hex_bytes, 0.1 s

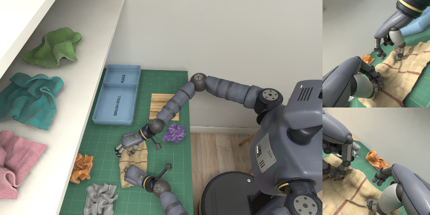R -179 1032 536, -38 91 -19, -86 -42 -29, 41, tips 15 19 124, 24 75 125, 6 75 125, -10 41 66, -21 39 59. L -140 1039 439, -37 88 30, 76 47 -45, 0, tips 16 -41 124, 23 -53 125, 6 -53 125, -10 -42 59, -22 -40 54. Base. Camera 1840, 0 78 63, 100 0 0

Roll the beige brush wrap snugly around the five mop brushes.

7FC8058168B87F882090E800800800800800800800800800800800800800800800800800800800800800FEA800800800800800800800800800800800800800800800800800800
